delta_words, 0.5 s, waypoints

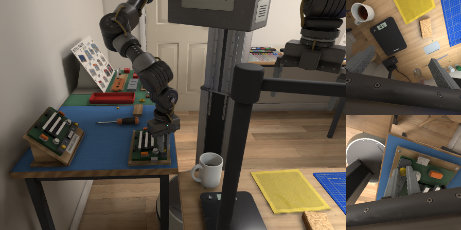R -25 537 755, 0 100 0, -83 0 -55, 14. L 299 227 524, 0 100 0, 81 0 -59, 110. Camera 590, 1 47 88, 100 -2 0

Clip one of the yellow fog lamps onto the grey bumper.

R left 1 down 14 close 13 L left 1
